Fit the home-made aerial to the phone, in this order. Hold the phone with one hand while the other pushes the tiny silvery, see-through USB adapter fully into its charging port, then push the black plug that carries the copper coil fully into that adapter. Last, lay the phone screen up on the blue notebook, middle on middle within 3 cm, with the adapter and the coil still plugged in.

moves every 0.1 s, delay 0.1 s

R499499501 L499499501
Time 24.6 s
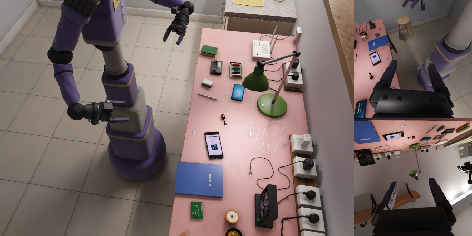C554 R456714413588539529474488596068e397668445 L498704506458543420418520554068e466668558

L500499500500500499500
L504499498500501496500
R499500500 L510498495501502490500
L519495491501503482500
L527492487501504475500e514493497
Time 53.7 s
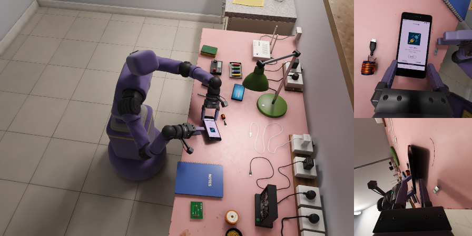C554 R537772427584544533457590488024e467798413 L546776446486575436409465478064e517757517

hold
hold
R509503505500502499500
R519507508499504499500
R522508508499504500500
R520507508500503500500
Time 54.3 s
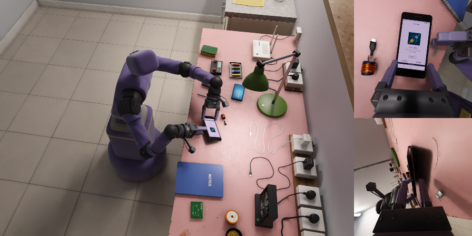C554 R540773429585543531458590489024e469799415 L547776446485575436409464478064e517757516

R514505506
R508503504
R504502502
hold
R499499501
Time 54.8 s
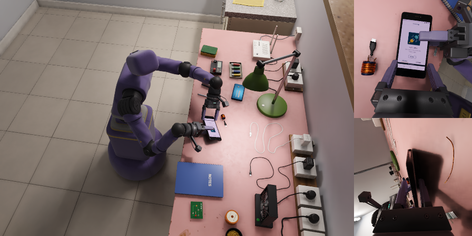C554 R548777432586544528457590490024e472799418 L547776446485575436409464478064e517757516

hold
R499499501500500500476
hold
R499500500
hold
hold
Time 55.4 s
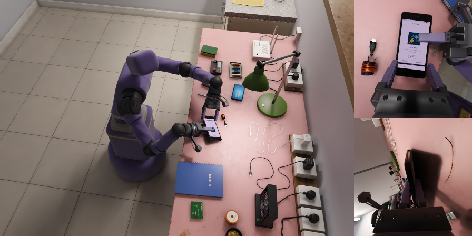C554 R548777431586544528457590490009e472799418 L547776446485575436409464478064e517757516

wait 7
L499498503
L500492505
L500485510
R498499501 L498483514
L498489511
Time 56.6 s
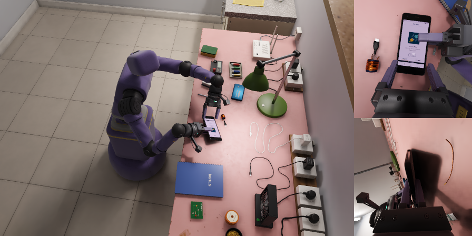C554 R548777431586543528457590491008e472799418 L547773448485575436410463478064e517755517

R499499501
hold
hold
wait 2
L497500502
hold
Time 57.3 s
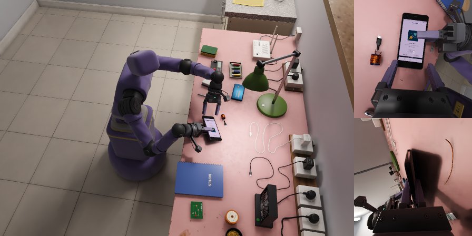C554 R548777431586544528457590490008e472799418 L547771450485575436410463478064e517754519

hold
R499496501 L496496508500501499462
R499492499500500499500 L493494512500502496500
R498487492501500495500 L489495509501504494500
R496483482502500491500 L485496503501506492500
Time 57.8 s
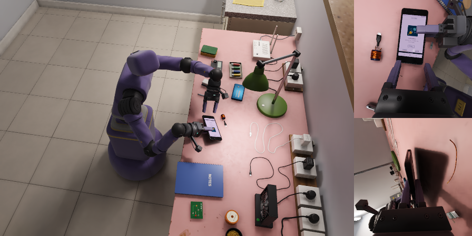C554 R548775430586542528459590491008e472799417 L546769453486576437408467480042e518754522

R495480471503500488500 L482497497501507490500
R495481466503500486500 L480500493502507489500
R494485466503500485500 L481502489502507490500
R494488467503500486500 L483504484501506492500
R495490467503500487500 L484507479501505493500
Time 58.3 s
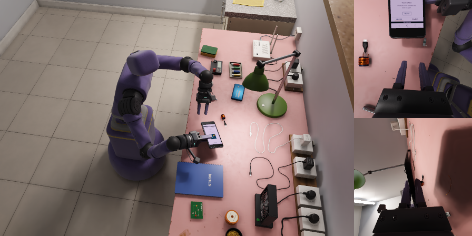C554 R546766413593519531482598496008e468799414 L536769449493580441401485491026e518754524

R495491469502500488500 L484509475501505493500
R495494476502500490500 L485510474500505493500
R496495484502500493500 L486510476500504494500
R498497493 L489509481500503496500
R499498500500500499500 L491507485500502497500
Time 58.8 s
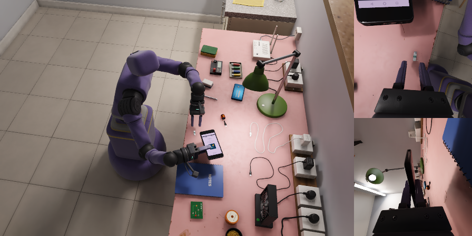C554 R544763399595500532500600500008e467799414 L529775434498582443400498500026e516755514

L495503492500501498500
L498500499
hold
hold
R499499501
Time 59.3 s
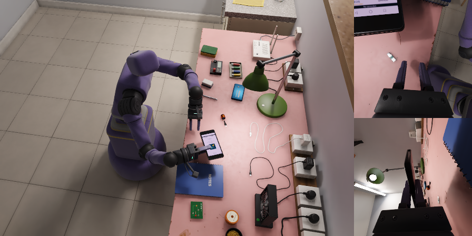C554 R544763399595500532500600500008e467798414 L528776431499582443400500501026e515755510

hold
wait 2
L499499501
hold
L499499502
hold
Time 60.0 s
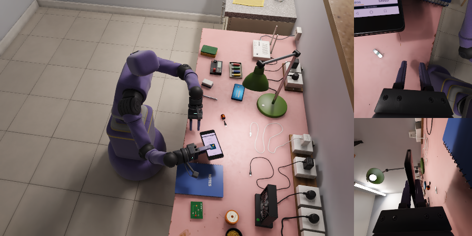C554 R544763399595500532500600500008e467798414 L528776431499582443400500501026e514755510

R500498499 L502499502500498500500
R501498495 L507499504499493499500
R503499491 L510499505498489499500
R504499489 L513499506498486499500
R504498488 L515499505499485499500
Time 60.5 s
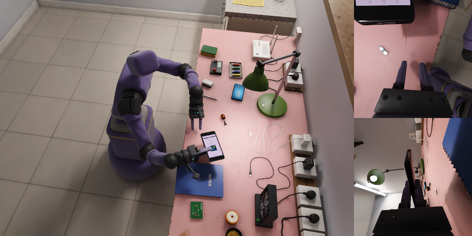C554 R545763397595500532500600500008e468797413 L531776432505581442400501492026e515755512

R503498488 L515499504499485500500
R502498490 L514499502498484499500
R502498494 L514499499498482499500
R501499497 L515498496498481499500
L515499493498480499500
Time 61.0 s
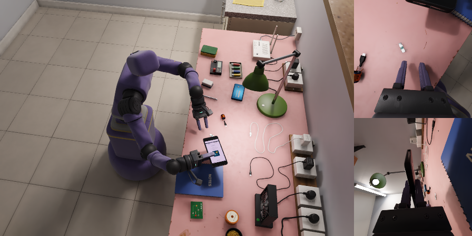C554 R548763390595500532500600500008e470793410 L540776433524580444408501461026e515753512

L514499492498480499500
L513498492498481498500
L511498493498483498500
L508499495498486499500
L505499498499491499500
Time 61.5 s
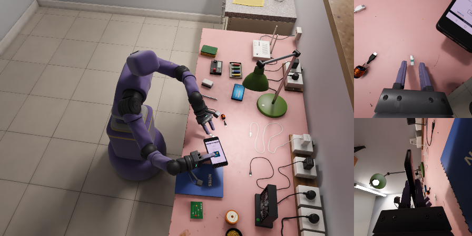C554 R548763390595500532500600500008e471793410 L548776428544577454428501431026e511751503

hold
L498499502500499500500
hold
hold
hold
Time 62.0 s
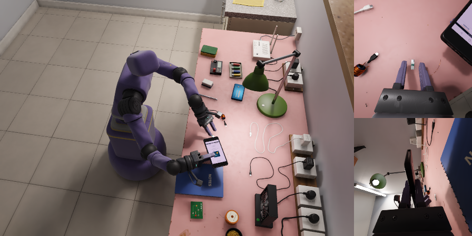C554 R548763390595500532500600500008e471793410 L550776427548577458434500425026e509750499

hold
R498498502
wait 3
L498507501
L497514501499499500500
L497513502
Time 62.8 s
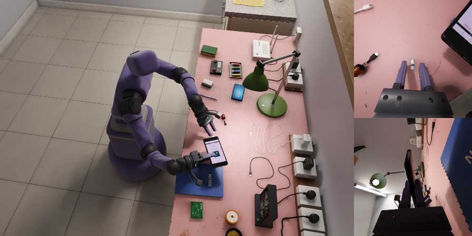C554 R548763390595500532500600500008e470793410 L550777427548577458434500425026e509751499

L498508502500499500500
hold
hold
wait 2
L498500502500500500474
L498500503
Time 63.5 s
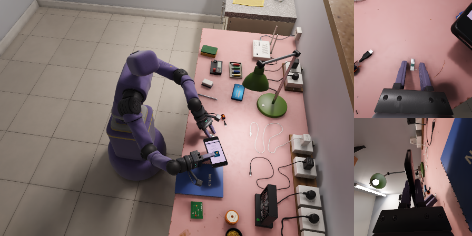C554 R548763390595500532500600500008e470793410 L550781426549577458435500424026e509753500

hold
hold
L498499502
hold
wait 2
L495491505500502500500
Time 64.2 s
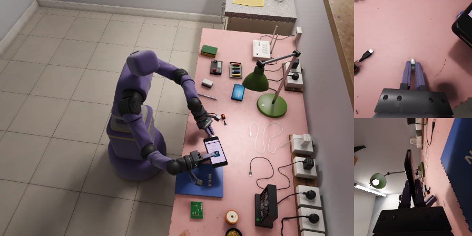C554 R548763390595500532500600500008e470793410 L550782427549577458435500424008e509753500

R499499502 L491482509500505500500
R497499506 L489480512500507500500
R496499510 L486482515500509500500
R494500516500499500500 L481484519500512500500
R491500522500497500500 L477485523500516500500
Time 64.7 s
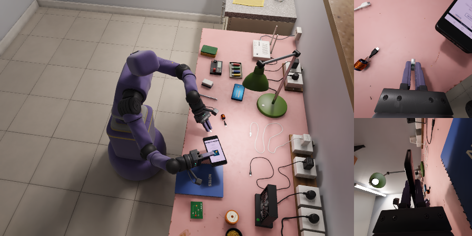C554 R547763392595500532500600500008e470794411 L545774431545577454428500431008e513750507

R489500526500497499500 L474486527500519500500e511506530
R489501529500497499500e497513512 L473487527500520501500
R489501530500496500500e496512513 L476489524500518501500
R488501530500496500500e495511511 L480491519500514500500
R489501527500497500500 L487494511500509500500
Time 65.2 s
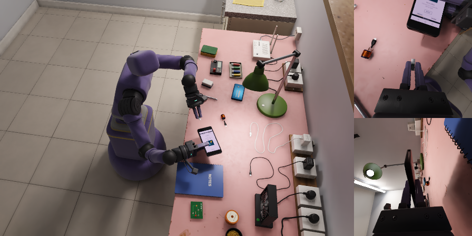C554 R542764406593500537500600500008e466801416 L532766444527576441409500458008e518751524

R491501523500497500500 L494496503501505501500
R493500518 L499497496
R495500512500498500500 L501498493
R497499506 L501499495
R498499503 L500499498
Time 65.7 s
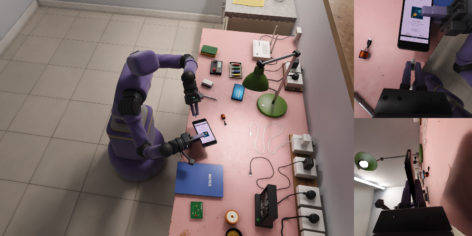C554 R537765417591500541500600500008e463805420 L529764445521577440406500467008e518751524

hold
hold
L501499498
L503499495
L502499496
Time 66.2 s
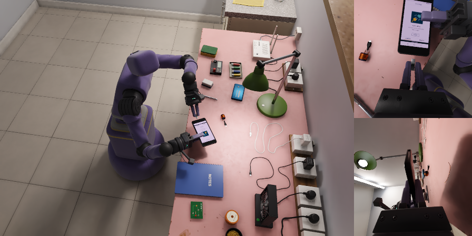C554 R537765417591500541500600500008e463806420 L530764444521577440406500467008e518750523

L500499500499499499500
hold
L499499501
hold
hold
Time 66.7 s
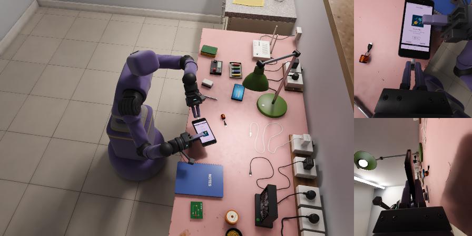C554 R537765417591500541500600500008e463806420 L531764442522576439406500466008e518750522

L498499502
hold
hold
hold
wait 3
L499499500
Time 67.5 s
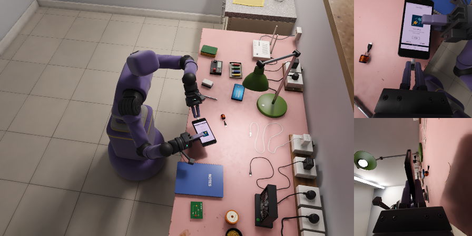C554 R537765417591500541500600500008e463806420 L531764442522576439406500466008e518750522

L499499499
L499499498
L500499496
hold
hold
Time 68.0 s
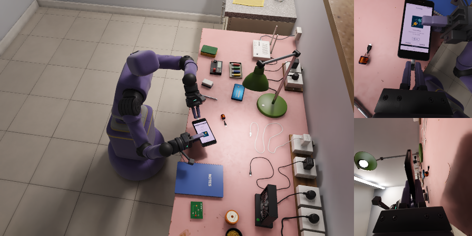C554 R537765417591500540500600500008e463806420 L531764441522577440406500466008e517750521

hold
L500499497
L500499495
L500499493
L500499491
L500500491
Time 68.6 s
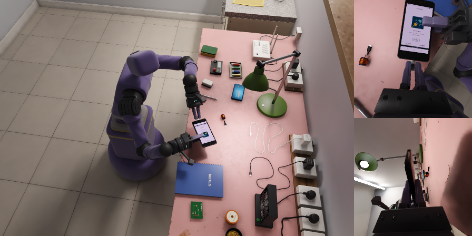C554 R537765416592500540500600500008e463806420 L531764440522577441406501466008e517749519

L500500492498501500500
hold
hold
hold
L498500499
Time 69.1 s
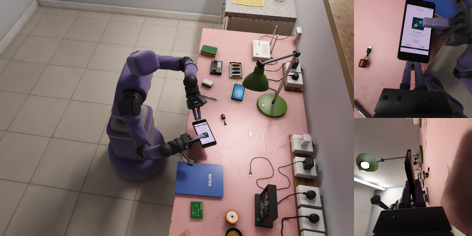C554 R537765415592500539500600500008e463805420 L532764438522578441406501466008e516749518

L497500504
L497500506
L497500507
L497499505
hold
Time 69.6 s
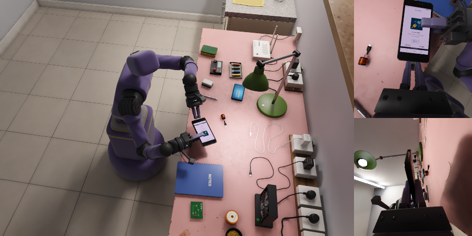C554 R537765418591500542500600500008e463806420 L531764441522576439406500466008e517750521

hold
L499499502500500500522
hold
hold
L498498503
L495494508
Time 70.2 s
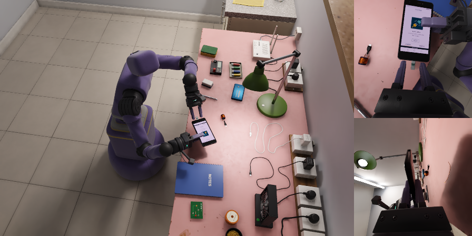C554 R537765417591500541500600500008e463806420 L531764441522576439406500466030e517750521

L493490515
L498492520
L508496521
L524500520499501500500
L538504518497502499500
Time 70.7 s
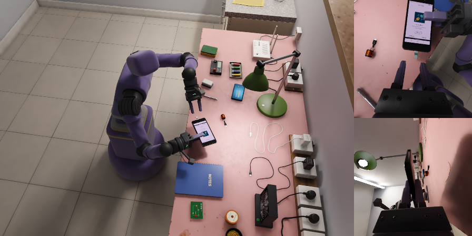C554 R537765417591500541500600500008e463806420 L531761449522576439406500466030e518750528

L541507511497501499500
L538508501497501499500
L535512492
L533515487498501498500
L530517485
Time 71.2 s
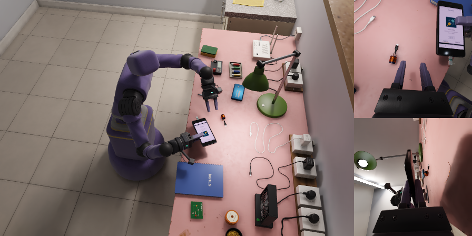C554 R537765417591500541500600500008e463806420 L553766452521573435405499469030e519754528

L527518484498500499500
L522515486498500499500
L516512490
L506506496
L499501500
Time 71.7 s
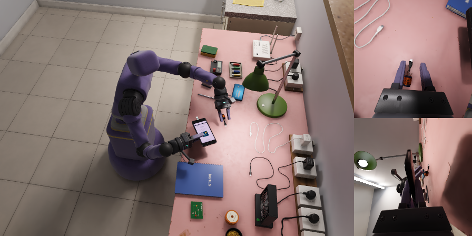C554 R537765417591500541500600500008e463806420 L568775444520571433404499470030e515753511

hold
hold
hold
hold
L496508502499499500500
L496516502499498500500
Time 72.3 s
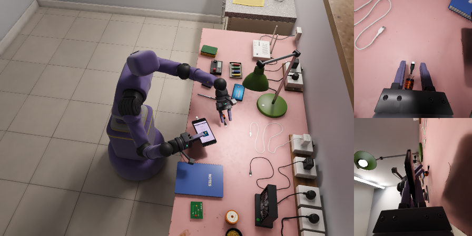C554 R537765417591500541500600500008e463806420 L568775443521571433405500470030e514752509

L496514503
L496508502
L497504502
hold
hold
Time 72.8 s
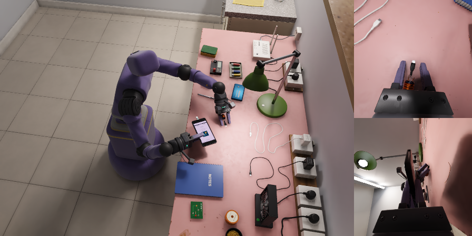C554 R537765417591500541500600500008e463806420 L568781443522570433405500468030e515757512

hold
hold
L496499503500500499500
L495498503
hold
hold
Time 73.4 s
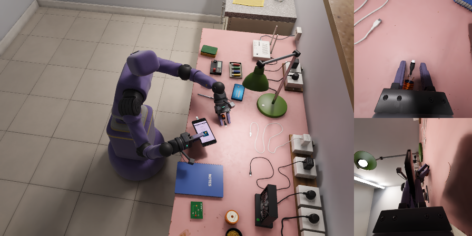C554 R537765417591500541500600500008e463806420 L568781443523570433405500468030e516758513

hold
L497500502500500500470
hold
hold
hold
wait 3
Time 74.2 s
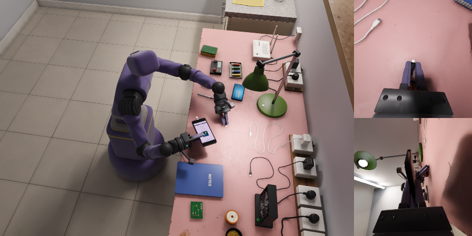C554 R537765417591500541500600500008e463806420 L568781443523570433405500468009e516758513

hold
L494491505
L490484508
L485482511
L479483514
L468485520
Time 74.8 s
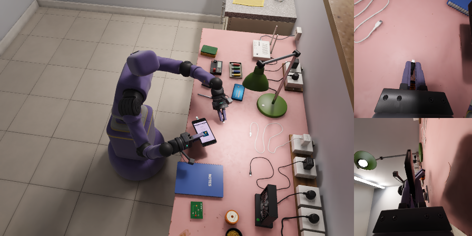C554 R537765417591500541500600500008e463806420 L563775446523570433405501468009e517757518

L458487525
L454489525499500501500
L454490521
L458490511
L463490500500500500500
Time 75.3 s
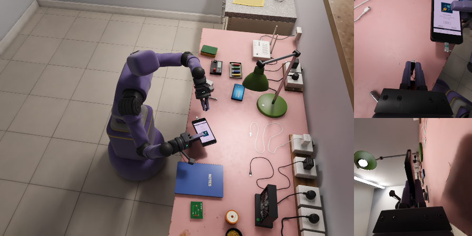C554 R537765417591500541500600500008e463806420 L541769457524569432405501467009e518759539

L468491492
L472492487
L481494487
L490496489
L497497491499500500500
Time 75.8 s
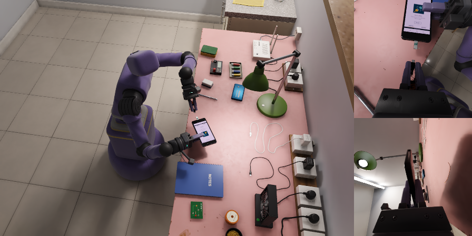C554 R537765417591500541500600500008e463806420 L527765452524570432406501467009e519755535

L501498493
L502499496
hold
hold
hold
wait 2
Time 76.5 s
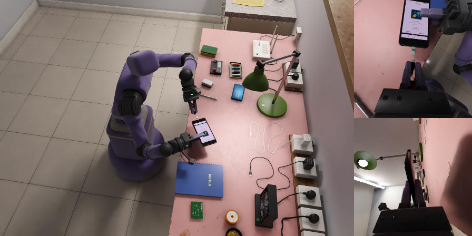C554 R537765417591500541500600500008e463806420 L528764448524569432406500467009e519754532

L500500500
hold
L500499501
hold
L499499501
hold
L500499499500499500500
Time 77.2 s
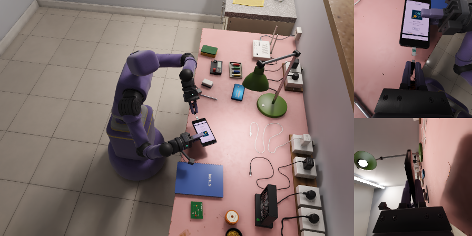C554 R537765417591500541500600500008e463806420 L528765448524569432406500467009e519754532

L501499497500497500500
L500499497
L500499499500499500500
hold
hold
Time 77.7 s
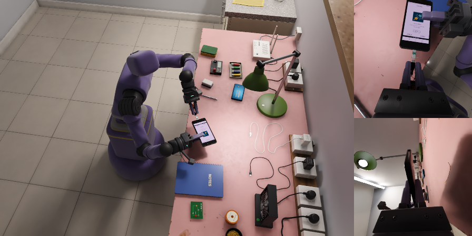C554 R537765417591500541500600500008e463806420 L529765447526569433406500465009e519754530

L499499500
L499498499
L500498499
L500499499
L500499497
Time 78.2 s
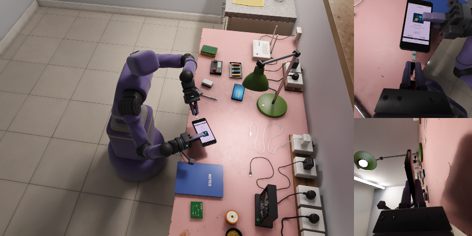C554 R537765417591500541500600500008e463806420 L529764446526570433407500464009e519754529

L500499496
L500500497
hold
hold
L499499499
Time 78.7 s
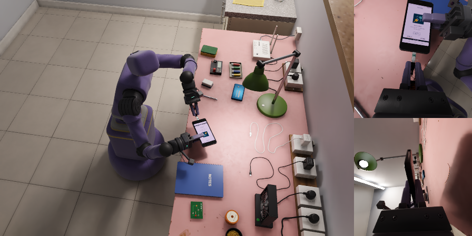C554 R537765416592500540500600500008e463806420 L530764445526570433407500464009e519753528

hold
L500499497
L501499494
L501500492
L501500491
